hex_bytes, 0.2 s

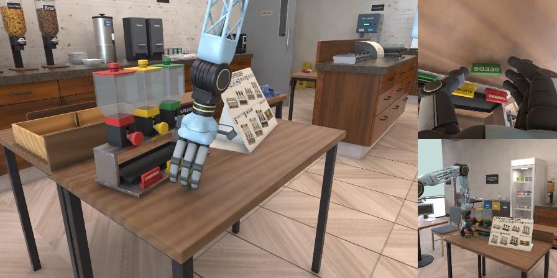R -56 367 781, -22 98 2, -20 -3 -98, 80, tips 0 -53 176, 30 51 178, 0 51 178, -30 50 178. Base. Camera 409, 0 33 95, 100 1 0

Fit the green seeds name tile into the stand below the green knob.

80F7FB8277F680580299080085D8008007A08008007A08008007A0800800800800
